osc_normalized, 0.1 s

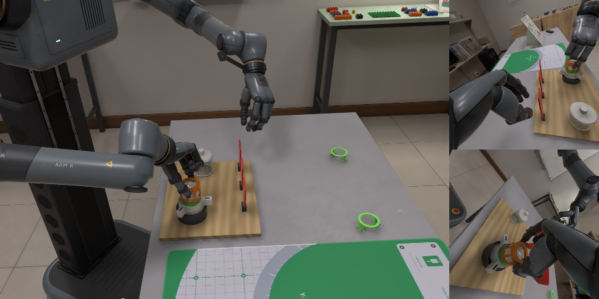R 469 -90 864, 33 13 -93, -28 96 4, 29, tips 17 14 124, 26 76 125, 6 44 71, -13 41 63. L 504 159 903, -15 -30 -94, -83 56 -5, 22, tips 17 -27 124, 25 -66 125, 6 -66 125, -13 -41 67. Camera 888 -680 1426, -40 73 -55, 89 46 -4

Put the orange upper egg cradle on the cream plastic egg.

[-0.002, 0.001, -0.006, 0.000, 0.000, 0.000, 0.69, 0.000, 0.000, 0.000, 0.000, 0.000, 0.000, 0.000, 0.000, 0.000, 0.000, 0.000, 0.000, 0.000, 0.000, 0.000, 0.000, 0.000, 0.000, 0.54, 0.000, 0.000, 0.000, 0.000, 0.000, 0.000, 0.000, 0.000, 0.000, 0.000, 0.000, 0.000]
